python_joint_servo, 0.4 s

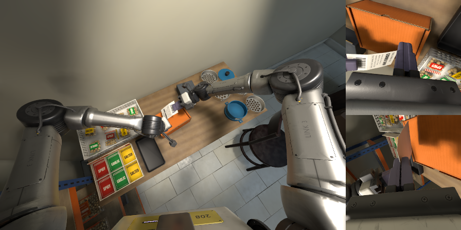R joints 91 23 -137 86 12 36 -36, 500 -42 185, -20 82 -54, 14 -52 -84, 0. L joints 76 27 -109 120 -128 63 -51, 388 25 176, 18 -24 -95, -42 86 -30, 0. Torso joints 473. Base. Head -5 69. Camera 216 -4 796, 36 -3 -93, -8 -100 0
right.servo_j([1.585, 0.407, -2.393, 1.495, 0.214, 0.629, -0.632])
right.gripper.move(0.000)
left.servo_j([1.322, 0.475, -1.901, 2.096, -2.234, 1.102, -0.883])
left.gripper.move(0.000)
torso.move(0.473)
base.move(0.000, 0.000, 0.000)
head.move(-0.081, 1.197)

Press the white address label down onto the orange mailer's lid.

right.servo_j([1.564, 0.322, -2.357, 1.402, -0.032, 0.795, -0.523])
left.servo_j([1.346, 0.638, -1.940, 2.021, -2.121, 0.885, -1.125])
torso.move(0.471)
